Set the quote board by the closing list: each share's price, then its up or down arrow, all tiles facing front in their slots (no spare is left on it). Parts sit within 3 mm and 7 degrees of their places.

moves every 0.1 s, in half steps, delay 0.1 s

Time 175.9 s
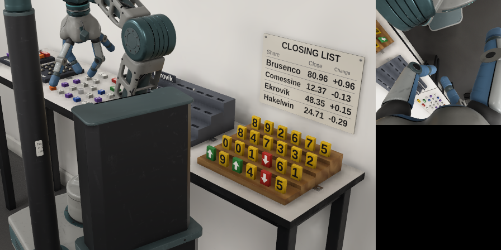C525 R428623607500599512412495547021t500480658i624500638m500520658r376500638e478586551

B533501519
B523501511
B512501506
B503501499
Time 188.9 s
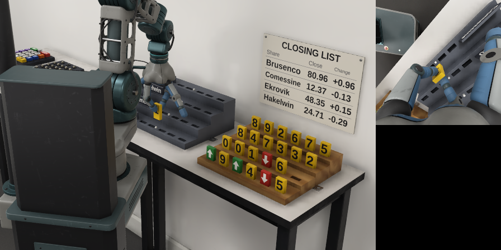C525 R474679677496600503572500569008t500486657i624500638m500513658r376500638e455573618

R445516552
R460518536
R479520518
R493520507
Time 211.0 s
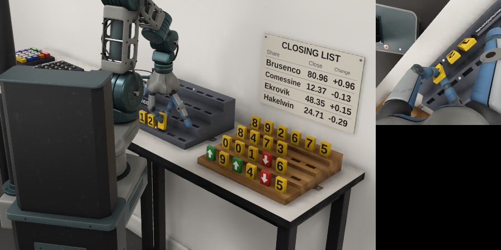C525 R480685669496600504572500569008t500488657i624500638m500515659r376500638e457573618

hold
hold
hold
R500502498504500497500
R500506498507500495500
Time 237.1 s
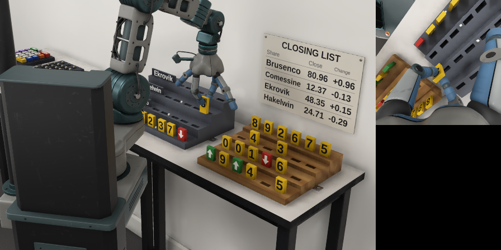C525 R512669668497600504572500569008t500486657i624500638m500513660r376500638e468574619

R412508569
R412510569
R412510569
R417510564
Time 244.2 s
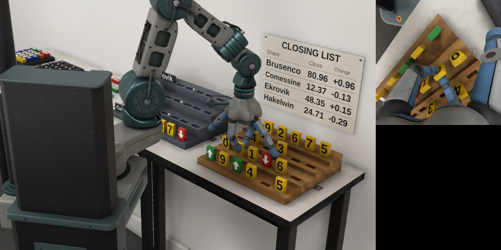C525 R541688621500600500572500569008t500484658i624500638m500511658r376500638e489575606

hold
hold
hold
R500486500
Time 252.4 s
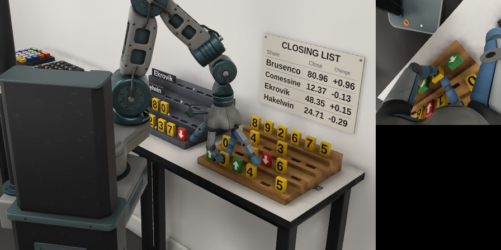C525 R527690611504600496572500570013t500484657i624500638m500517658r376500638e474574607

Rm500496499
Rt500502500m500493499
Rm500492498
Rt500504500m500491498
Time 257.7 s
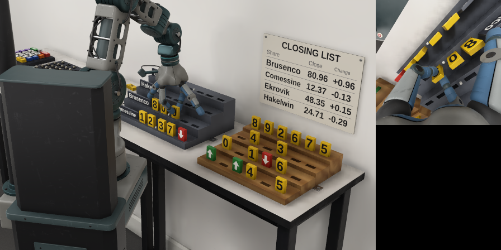C525 R490682680509600502571492570010t500486658i624500638m500515659r376500638e452577629

Rt500492500m500509499
Rm500506499
Rt500498500m500503499
Rm500500499
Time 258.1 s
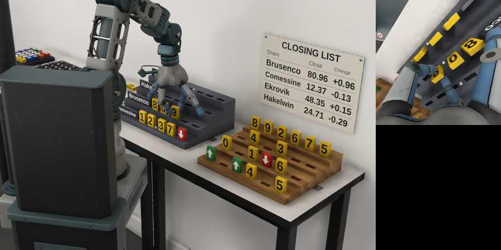C525 R490683680509600502571492570023t500479657i624500638m500521659r376500638e452577629

R500498500m500499499
R502484498
R505472495
R522472475
R542478453500500502500
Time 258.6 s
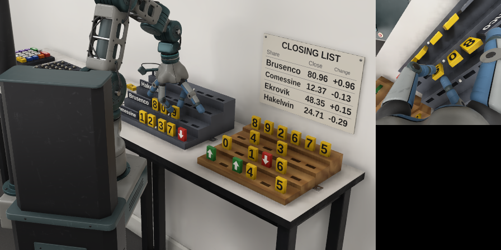C525 R491680680509600502571492570021t500480657i624500638m500520658r376500638e451576628

R562486431501502504500
R571494418
R577500415501500504500
R577502413501500504500
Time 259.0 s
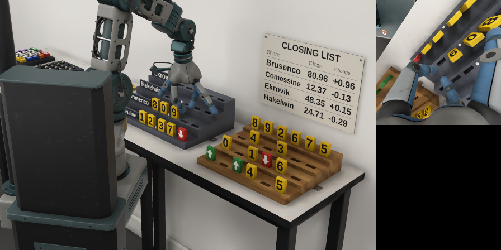C525 R502676667507600503572493570021t500480657i624500638m500520658r376500638e455574620

R578504413499500504500
R577504413499500504500
R577504413
R577504413500500502500
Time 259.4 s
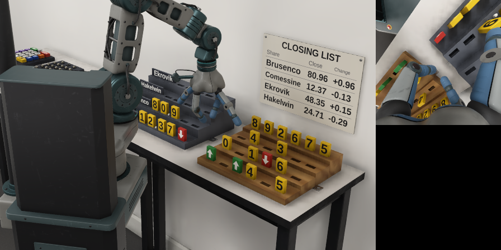C525 R519677648504600503571495570021t500480657i624500638m500520658r376500638e464574615

R577504413501500504500
R577504413499502504500
R577504413499502504500
R577504415
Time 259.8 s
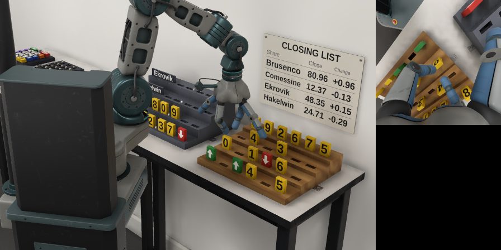C525 R536678630501600503572497570021t500480657i624500638m500520658r376500638e476574610

R577504415500500502500
R577504413500500502500
R577504413501500504500
R575506416
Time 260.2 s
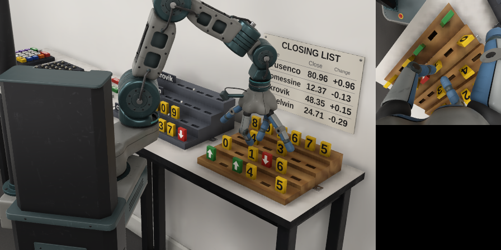C525 R552679611499600504572498570021t500480657i624500638m500520658r376500638e491577603

R565512426500500502500
R549518441
R528526468e535520489
R510534490
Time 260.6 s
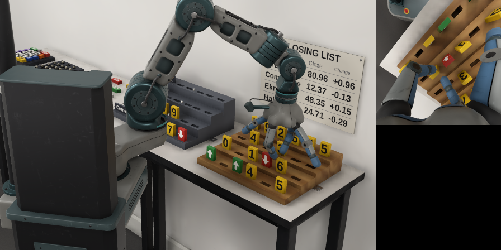C525 R566681596496600504572500570021t500480657i624500638m500520658r376500638e505581595

R500532502
R500522500
R500512500
hold
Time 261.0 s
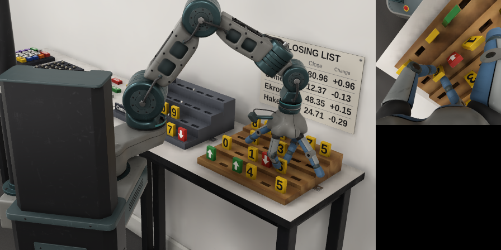C525 R567688594496600504572500570021t500480657i624500638m500520658r376500638e509583595

hold
hold
Rt500506500m500494500
hold
Rm500494500
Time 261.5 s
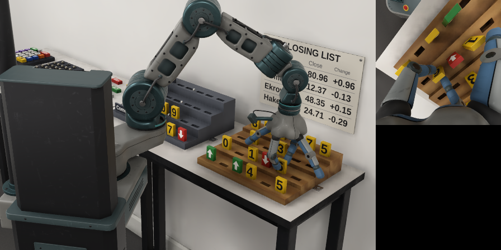C525 R567688594497600504572499570019t500481657i624500638m500519658r376500638e509584595

Rm500495500
Rt500501500m500496500
Rt500502500m500493499
Rm500493498
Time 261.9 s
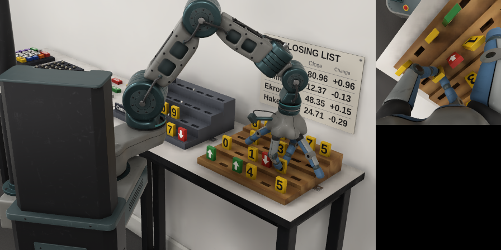C525 R567688594497600504572499570010t500485658i624500638m500514658r376500638e509584595

Rt500504499m500491497
Rt500505498m500491496
Rt500506496m500491495
Rt500507495m500494496
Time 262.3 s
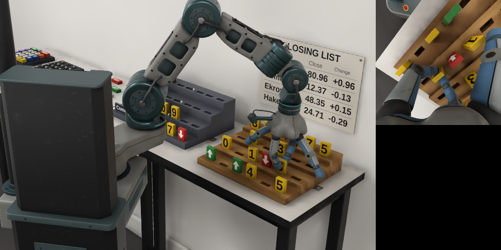C525 R567688594497600504572499570008t500485659i624500638m500512659r376500638e509584595

hold
R500498500
R500486500
R500470498
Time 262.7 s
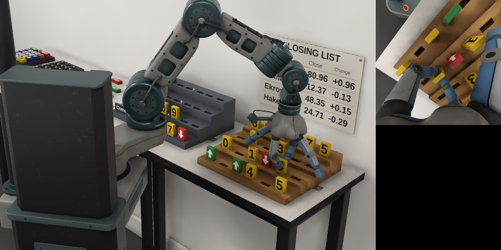C525 R567688595497600504572499570008t500486657i624500638m500513658r376500638e509584595

R498448498
R496432503
R485422517
R470422535
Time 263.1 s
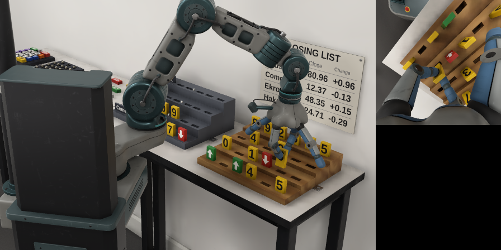C525 R567678595497600504572499570008t500487656i624500638m500513658r376500638e504581595

R452442556
R437466574
R429490582
R425502582
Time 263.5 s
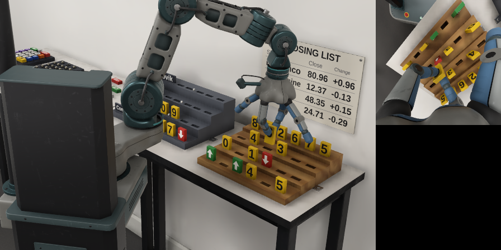C525 R558665605497600504572499570008t500487656i624500638m500513658r376500638e492576600

R427510582
R429510584500500502500
R427510584
R427510584
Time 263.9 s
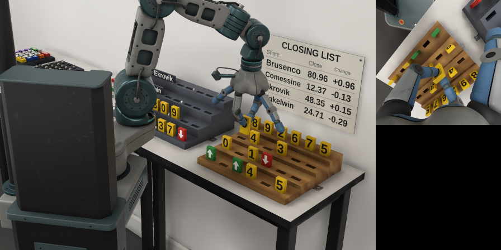C525 R542667623497600504572500570008t500487656i624500638m500513658r376500638e479574607

R427510584
R429510584
R427512582
R427510582
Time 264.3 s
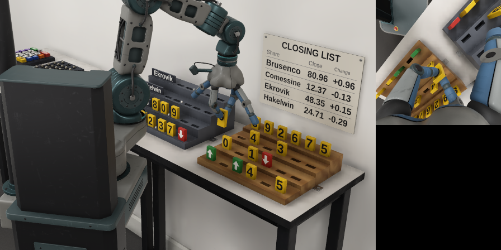C525 R526669641497600504572500569008t500487656i624500638m500513658r376500638e469573612

R427510582
R429510582
R432512579
R439514571
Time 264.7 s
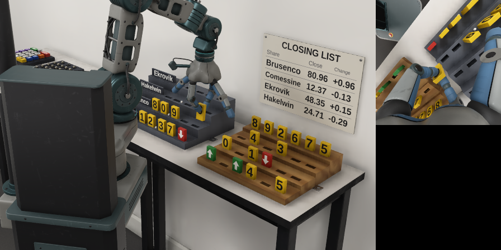C525 R510671658497600503572500569008t500487656i624500638m500513658r376500638e462574617

R452514555
R467516539
R482520522
R493522507
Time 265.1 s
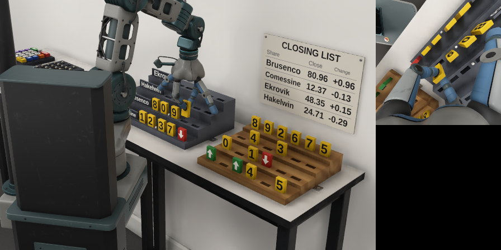C525 R499675671497600504572500569008t500487656i624500638m500513658r376500638e459575622

hold
hold
hold
hold
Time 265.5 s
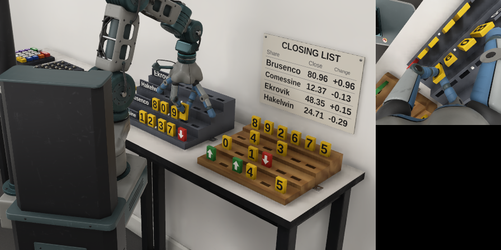C525 R499677672496600504572500570008t500487656i624500638m500513658r376500638e459575623

hold
R502502500
hold
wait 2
R500502500503500495500
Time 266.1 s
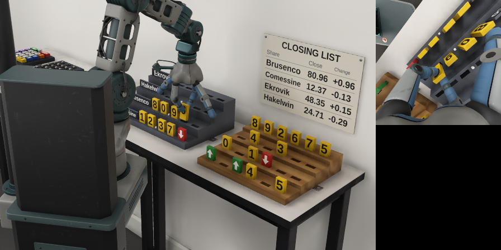C525 R499678672496600504572500570008t500487656i624500638m500513658r376500638e460575623

R498504500507502493500
R496506499508502490500
R498506498508500490500
R500510498505500495500
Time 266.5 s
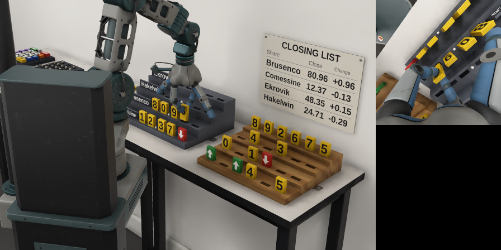C525 R499678672501600508572494569008t500487656i624500638m500513658r376500638e457575622

R500514500
R500518500
R500518500
R500512500
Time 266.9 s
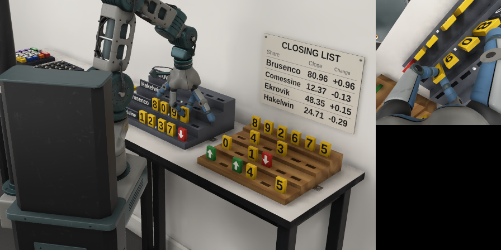C525 R499681672503599510572491569008t500487656i624500638m500513658r376500638e457575622

hold
hold
hold
R500500500t500500501m500499500
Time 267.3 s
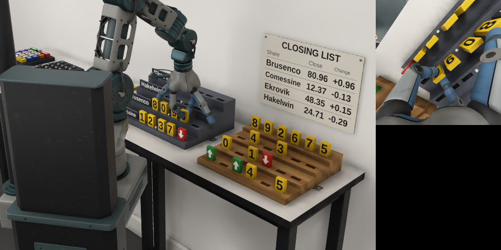C525 R499683672503599510572491569008t500487656i624500638m500513658r376500638e457575623

R500502500t500501500m500501500
Rt500498500m500502500
Rt500496499m500504499
Rt500493500m500507499
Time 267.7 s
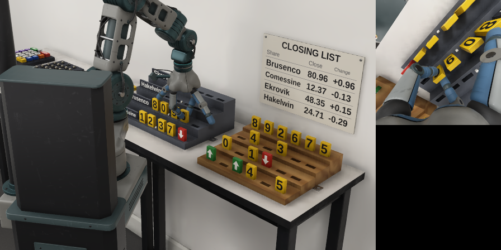C525 R499683672503599510572491569011t500485657i624500638m500515659r376500638e458575623

Rm500505499
Rt500498501
hold
hold
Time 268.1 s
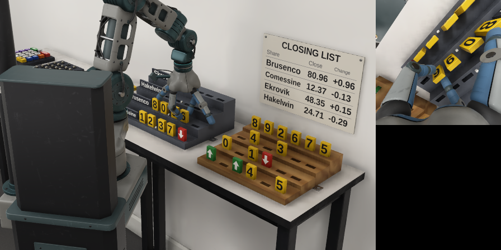C525 R499683672503599510572491569022t500480657i624500638m500521658r376500638e458575623

R500486500m500499500
R502470498
R509458484
R518456466
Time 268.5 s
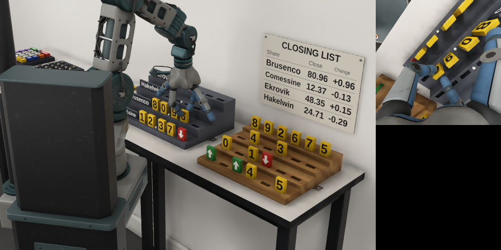C525 R499679671503599510572490569021t500480657i624500638m500520658r376500638e456574621

R533466440498500502500
R545482418
R551500406496500503500
R552510402496500503500
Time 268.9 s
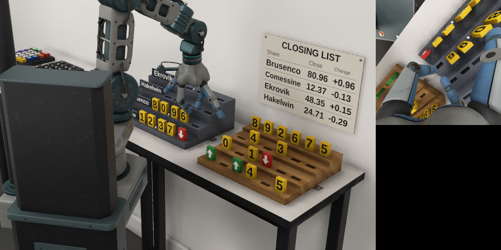C525 R507673657502599510572491569020t500480657i624500638m500520658r376500638e455573614

R552514404497500505500
R552516404496500503500
R550518404495500503500
R550518404
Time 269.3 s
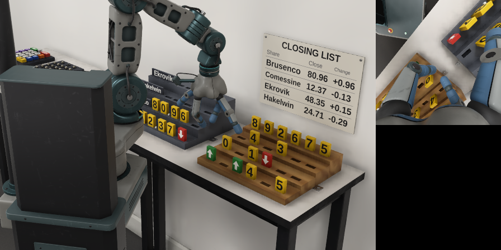C525 R518676637500600508572495569020t500480657i624500638m500520658r376500638e461572609

R550516404496500503500
R550516404496500503500
R551518406496500503500
R549520409496500503500
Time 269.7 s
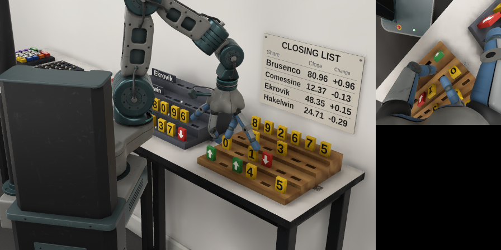C525 R528680616498600506572498570020t500480657i624500638m500520658r376500638e471573605

R542522422
R531526443
R516532470e536512497
R506534491e525510503
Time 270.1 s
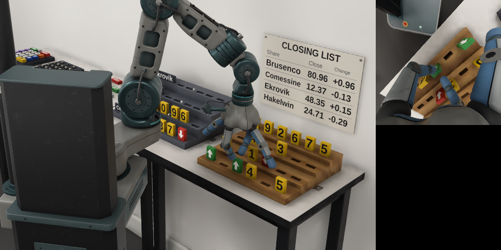C525 R537685601496600505572499570020t500480657i624500638m500520658r376500638e483574600

R500528500
R500520500
R500512500498500500500
hold
